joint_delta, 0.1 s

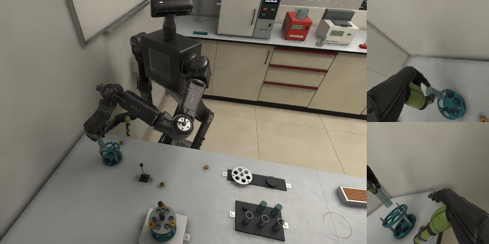R joints -5 9 -53 115 -68 -65 136, 414 -6 56, 79 48 -37, 56 -81 16, 96, tips 15 -12 123, 21 106 124, 4 106 125, -13 107 122, -28 104 102. L joints 67 27 -57 104 42 -93 52, 537 84 180, 0 0 -100, -99 13 0, 10, tips 16 -30 124, 16 -64 125, 6 -45 63, -10 -43 56, -22 -41 51. Torso joints 450. Base. Camera 726 740 824, -54 -49 -69, -68 73 1

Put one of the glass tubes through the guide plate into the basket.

Rr500500500 L490496489494484510500490t501489497i502511497m500500500r500500500l501500501 B500500500
